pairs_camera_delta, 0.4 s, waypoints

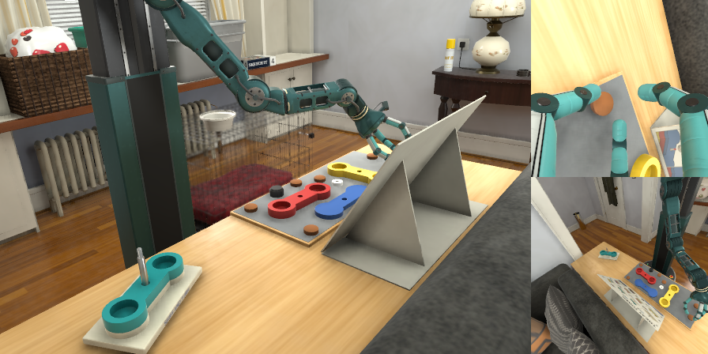R 397 -81 1282, 72 69 -8, -12 0 -99, 49, tips 0 -33 153, 28 16 152, -28 16 153. Base. Camera 490, -5 -92 -38

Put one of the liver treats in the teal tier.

position x=+8 y=+21 z=+4 rotation rx=+0.1 ry=+0.0 rz=+0.1 grip=-3 thumb thumb_x=+0 thumb_y=+3 thumb_z=+0 index index_x=-2 index_y=-1 index_z=+0 middle middle_x=+2 middle_y=-1 middle_z=+0 | base forward=+0 left=+0 turn_left=+0.0
